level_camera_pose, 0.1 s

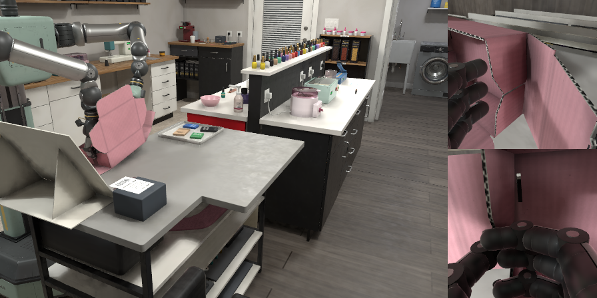R -482 542 1328, 0 100 -1, 42 1 91, 0, tips 0 -16 141, 23 -20 117, 0 -13 123, -23 -18 112. L -409 467 1570, -15 88 -45, 42 47 77, 63, tips 0 40 145, 23 -41 146, 0 -41 146, -23 -40 147. Base. Camera 588, 0 36 93, 100 -1 0
R380635582500600499542501591000t500500500i500500500m500500500r500500500 L398617643485588455542547577063t500500500i500500500m500500500r500500500 B500500500

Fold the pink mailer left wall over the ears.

R379638582500600500542500591000t500506497i500508509m500498500r500506508 L400619647485588455543547577063t500499500
